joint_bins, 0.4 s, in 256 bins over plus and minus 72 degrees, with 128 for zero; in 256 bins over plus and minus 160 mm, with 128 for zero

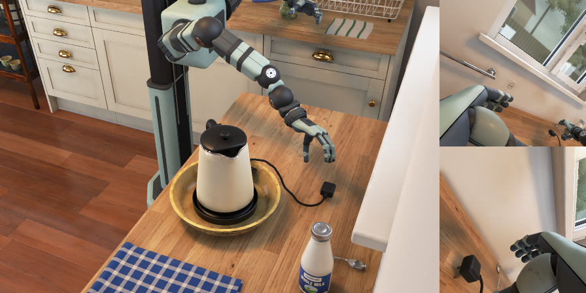R joints 131 32 7 72 21 17 -35, 679 -516 109, 32 -47 -83, 86 -22 45, 70, tips 13 -2 105, 18 81 105, 3 81 105, -11 81 102. L joints 143 63 50 137 4 17 23, 451 52 268, 11 -99 -10, -99 -11 5, 81, tips 13 10 103, 18 -89 104, 3 -89 105, -11 -90 102. Torso joints 687. Camera 893 -1556 951, -35 71 -61, 91 42 -3

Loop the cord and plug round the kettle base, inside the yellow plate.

108 114 124 94 128 95 112 223 128 128 128 128 128 128 128 128 128 128 128 128 128 128 128 128 128 128 128 255 128 128 128 128 128 128 128 128 128 128 128 128 128
